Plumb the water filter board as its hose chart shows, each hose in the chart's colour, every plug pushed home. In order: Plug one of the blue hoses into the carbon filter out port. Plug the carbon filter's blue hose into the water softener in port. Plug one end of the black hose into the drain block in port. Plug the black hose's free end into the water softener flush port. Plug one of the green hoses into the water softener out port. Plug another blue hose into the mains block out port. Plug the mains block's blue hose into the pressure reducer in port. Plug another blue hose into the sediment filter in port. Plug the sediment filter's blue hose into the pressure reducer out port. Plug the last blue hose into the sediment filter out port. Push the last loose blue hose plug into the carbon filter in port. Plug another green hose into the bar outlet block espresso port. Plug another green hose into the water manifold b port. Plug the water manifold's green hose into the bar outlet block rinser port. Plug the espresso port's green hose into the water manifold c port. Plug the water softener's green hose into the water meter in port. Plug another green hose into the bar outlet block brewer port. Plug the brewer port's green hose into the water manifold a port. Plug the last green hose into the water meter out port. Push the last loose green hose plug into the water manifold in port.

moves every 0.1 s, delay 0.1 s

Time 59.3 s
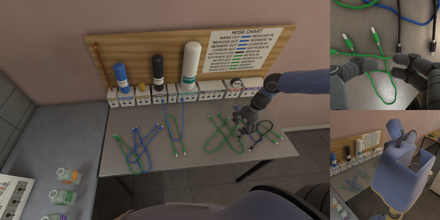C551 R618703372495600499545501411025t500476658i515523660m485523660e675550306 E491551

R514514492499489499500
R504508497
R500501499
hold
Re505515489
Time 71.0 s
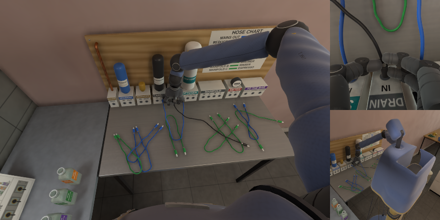C551 R511699426498599517400497507003t500484658i515503660m485515660e599562375 E491551

hold
R498497505
R499497500e498497501
R499497499
hold
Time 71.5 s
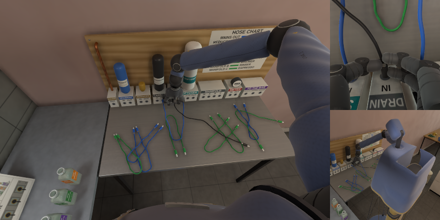C551 R512699425498598517400497506003t500484658i515503660m485515660e600561374 E491551

R498497500
hold
Rt500522486i500484489m500480489
R498497499t500523485i500483488m500479488
R498497498
R498497500i500482488
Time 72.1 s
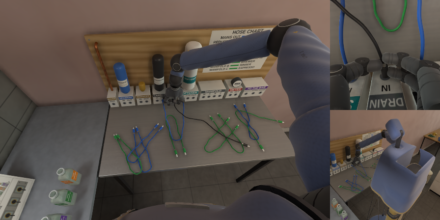C551 R512699424498599517400497507002t500484658i515503660m485515660e600560374 E491551

R498497503
R498497505
R497497508
R497497511
R497497513
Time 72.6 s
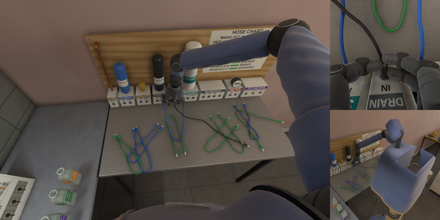C551 R511699425498599516400497506002t500484658i515503660m485514660e599561374 E491551

hold
hold
R498497507
R498496502
R498496501
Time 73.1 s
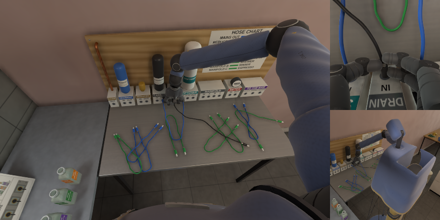C551 R511699426498598517400497505002t500484658i515503660m485514660e599561375 E491551

hold
hold
Rt500521486i500485489m500481489
Rt500511493i500498495m500490494
Rt500499499i500512500m500502499
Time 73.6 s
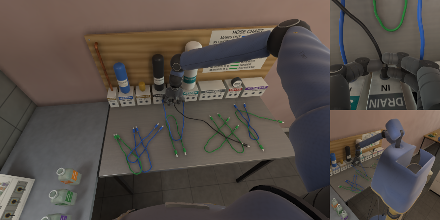C551 R511699425498599517400497506002t500484658i515503660m485514660e600561374 E491551

Rt500494501i500516501m500506500
Rt500494500i500515500
Rt500495501i500509501m500506500
R497496502500502500500t500498500i500503500m500507500
Rm500507500
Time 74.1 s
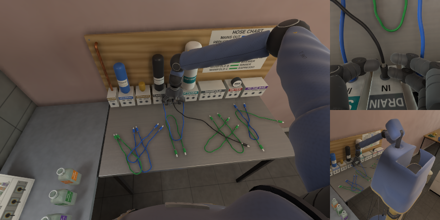C551 R512699425498599516400497507018t500478659i515520660m485516660e600561374 E491551

R498490500t500498500i500502500m500511501
R499480494m500512502
R506475486500505500500m500510502e513487496
R519478478499511500500m500504501e522489492
R535487471498518500500m500497500e531496487
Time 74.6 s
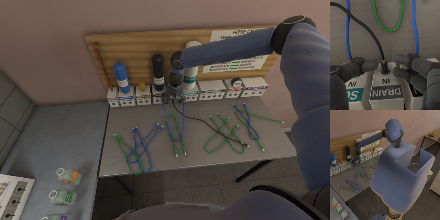C551 R513693422499599517401497510027t500476659i515522660m485527660e603557372 E491551

R548497468498524500500m500495500e538504482
R555504467498528500500e543508478
R556507466498529500500m500497500e543508476
R556507466498528500500e544507473
R556506466498528500500e545506470
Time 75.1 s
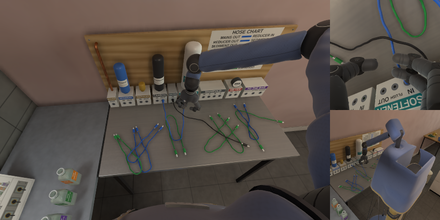C551 R538692405505599514415497552026t500475659i515523660m485524660e624557362 E491551

R555506466498529501500e544506467
R555506466498529501500e543504465
R556505466498528501500
R556506466498528501500
R556506466498529501500
